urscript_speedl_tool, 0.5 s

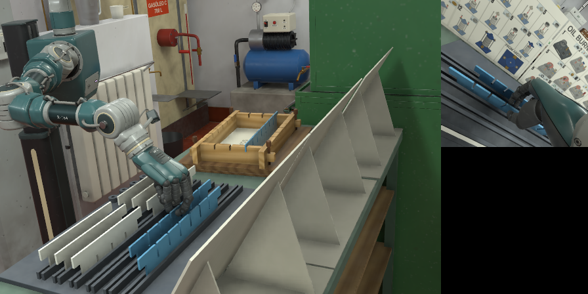R -132 478 984, 0 100 1, 90 0 -44, 12, tips 15 33 124, 23 60 125, 6 60 125, -10 40 66, -21 39 60. Base. Camera 551, -2 34 94, 100 7 0

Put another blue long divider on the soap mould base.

speedl(in_tool([0.000, -0.002, 0.005, 0.00, 0.00, 0.00]), a=5)
rq_move(240)
set_thumb([0.000, 0.007, 0.000])
set_index([0.000, -0.009, 0.000])
set_middle([0.000, -0.007, 0.000])
set_ring([0.000, 0.000, 0.000])
set_little([0.000, 0.000, 0.000])
set_base([0.000, 0.000, 0.000])
